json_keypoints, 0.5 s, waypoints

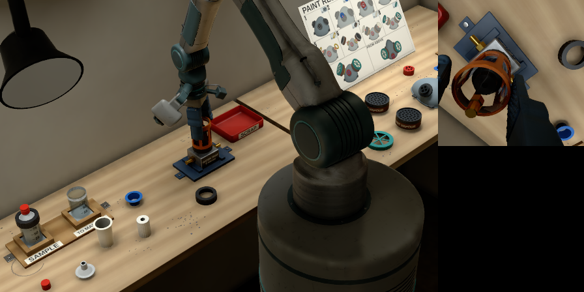R 568 -68 122, 0 0 -100, -53 85 0, 68. Base. Camera -734 884 1279, 63 -49 -60, -65 -76 -6
{"arm": {"points": [567.6, -67.6, 241.8, 591.2, -105.1, 122.0, 544.4, -30.9, 121.7]}, "base": [0.0, 0.0, 0.000]}

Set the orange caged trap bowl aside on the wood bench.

{"arm": {"points": [594.8, -67.3, 241.5, 576.8, -106.9, 121.4, 614.1, -27.6, 121.7]}}
